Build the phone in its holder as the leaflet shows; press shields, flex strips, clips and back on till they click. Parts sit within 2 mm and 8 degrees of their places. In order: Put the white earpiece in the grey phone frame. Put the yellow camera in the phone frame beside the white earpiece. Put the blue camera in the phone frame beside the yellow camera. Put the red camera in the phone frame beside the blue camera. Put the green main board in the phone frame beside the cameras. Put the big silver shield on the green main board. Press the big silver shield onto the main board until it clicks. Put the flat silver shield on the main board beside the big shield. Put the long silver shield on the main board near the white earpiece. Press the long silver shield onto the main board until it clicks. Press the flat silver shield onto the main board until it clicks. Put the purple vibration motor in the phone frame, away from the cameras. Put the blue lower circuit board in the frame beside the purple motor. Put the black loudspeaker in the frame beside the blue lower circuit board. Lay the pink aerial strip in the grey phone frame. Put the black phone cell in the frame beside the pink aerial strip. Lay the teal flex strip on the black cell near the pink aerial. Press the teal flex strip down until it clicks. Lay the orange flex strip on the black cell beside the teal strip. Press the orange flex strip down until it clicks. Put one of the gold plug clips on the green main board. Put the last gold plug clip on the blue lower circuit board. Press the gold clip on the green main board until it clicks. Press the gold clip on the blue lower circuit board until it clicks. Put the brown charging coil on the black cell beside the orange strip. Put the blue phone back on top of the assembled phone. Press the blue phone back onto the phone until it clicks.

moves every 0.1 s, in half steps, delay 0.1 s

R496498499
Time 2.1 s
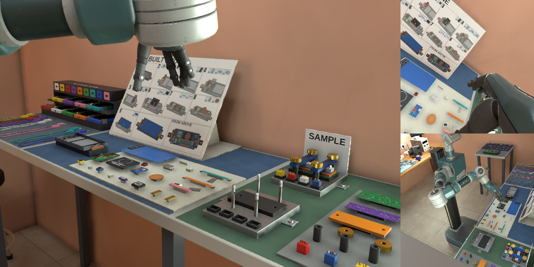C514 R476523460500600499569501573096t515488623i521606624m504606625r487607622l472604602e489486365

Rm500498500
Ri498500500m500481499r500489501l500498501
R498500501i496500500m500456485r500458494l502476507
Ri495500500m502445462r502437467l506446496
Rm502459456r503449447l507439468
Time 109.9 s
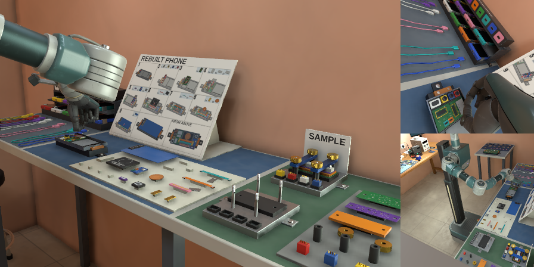C514 R409571537501600499507501600000t517539606i520551608m507544568r490541560l479540555e448515441

R498502501500462500500
R498502501500464500500
R495502503500464500500e503486505
R497504503500464500500
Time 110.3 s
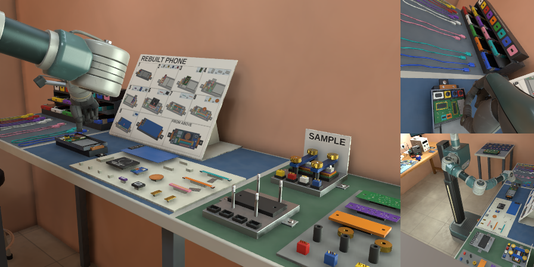C514 R409572538501600499480501598000t517539606i520551608m507544568r490541560l479540555e449513440

R495502503500464500500
R496502501500464500500
R498502501500464500500
R498504499500462500500
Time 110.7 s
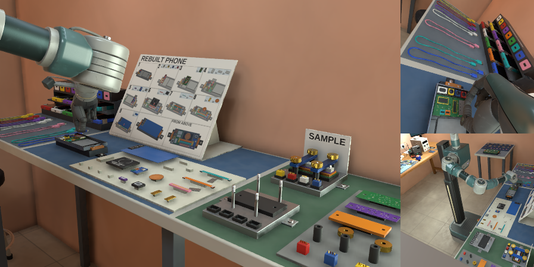C514 R408572538500600500455501589000t517539606i520551608m507544568r490541560l479540555e449511442

R496504499500462500500
R496504501500464500500
R496504501500470500500
R498504501501478498500
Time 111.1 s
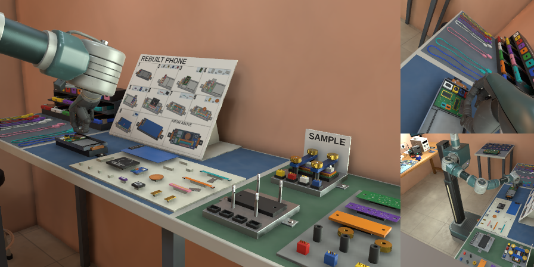C514 R408573538500600499433500574000t517539606i520551608m507544568r490541560l479540555e446513444

R498510499501488498500
R498514499
R499518498e498502501
R499518496500500500500
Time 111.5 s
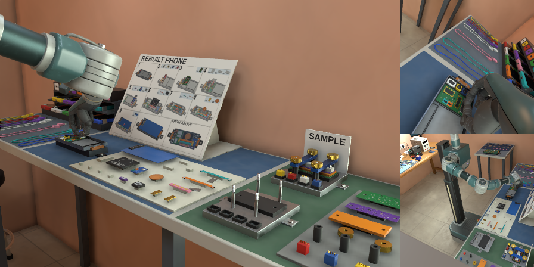C514 R408575539500600500428500569000t517539606i520550607m507544568r490541560l479540555e444515445

R502522494
R502528492t501505498i500497499
R502528492t501508497i500494498m500500499r500501499l500501499
Ri501493498m500500497r500501498l500501498
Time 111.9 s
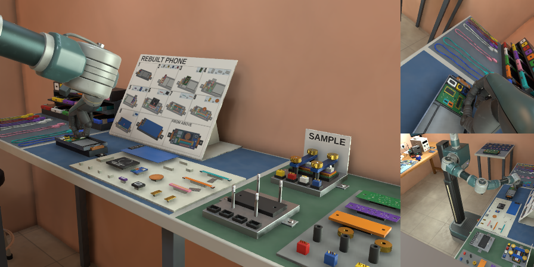C514 R408576539500600501427499569000t517539605i520550605m507544568r490541560l479540555e444515446

R501518496r499501497
R501508498m500500497l500501498
R501502498m500501498r500501498
R500496500t502508497m500501498
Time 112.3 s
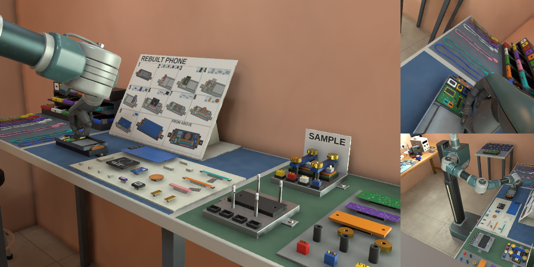C514 R408576539500600500427500569000t517540605i520550606m507544564r490542557l478541552e444515446

R500490500l500500499
R499486498t502508496r500500499
R497488497
hold
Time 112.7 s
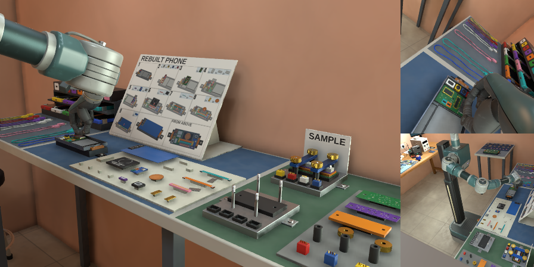C514 R408574538500600500427500569000t517540606i519550607m507545563r490543556l478542551e445514446

hold
hold
R498506499t502506497i501495497m500500499r499501499l500501499
R498514499t501502499i500499499
R498518499i500500499m500499502r500499501l501499501
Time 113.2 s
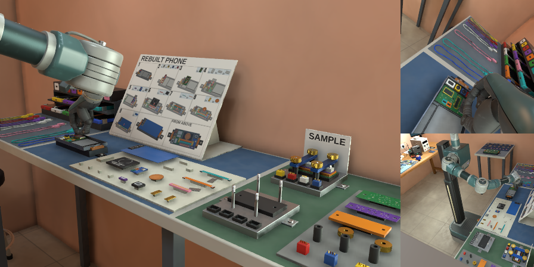C514 R408574538500600500427501569000t517540606i519550607m507545562r490543555l478542550e445514445

R499518498t501501499m500499504r500499503l501498503
R499522496t501503498i501498499m500499505r500498504l501498504
R500528494t501506497i501495498m500500502l501500502
R500534492t501508497i501494498m500500499r500500499l500501500
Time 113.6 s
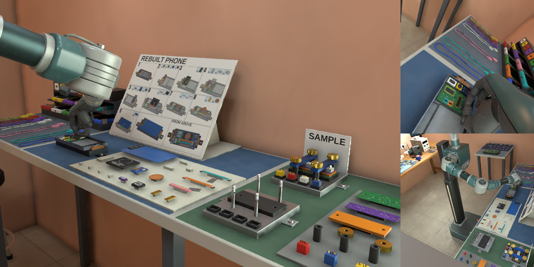C514 R408576539500600501428500569000t517540605i520551605m507544567r490542559l478540554e444515445

R501540490m500500497l500501498
Ri500493498
Ri500493499m500501498r500501498l500500498
hold
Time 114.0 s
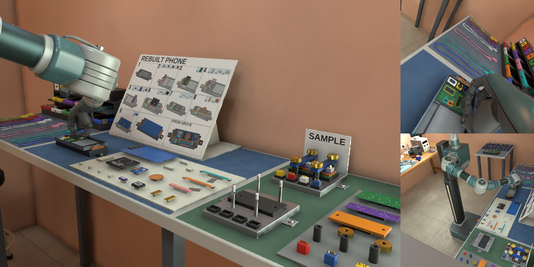C514 R409577539499600501428499569000t517541603i523549604m507544564r490542557l478541552e444516445

R499538489i498496501
Ri497496501
hold
Ri499495500
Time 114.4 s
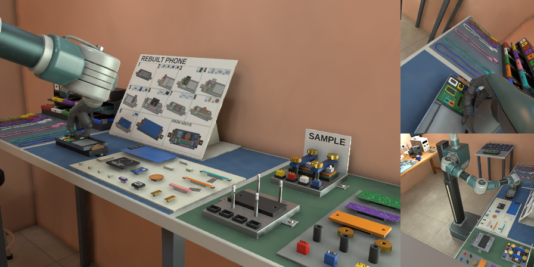C514 R408577538499600501427499569000t515540603i521549604m507545563r490543556l478541551e444516445

R505534497i501494499
R502520499
R501508498
R499498498
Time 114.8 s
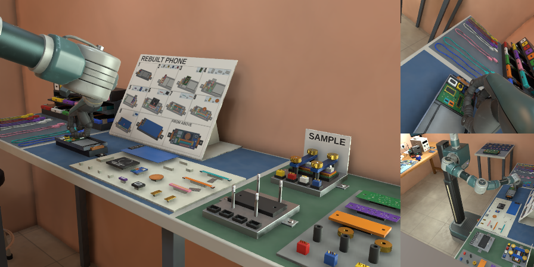C514 R408576538500600500428499569000t516540604i522549605m507545563r490543556l478541551e444516445

R498490499
R496486499
R496484499e504486501
R497490497
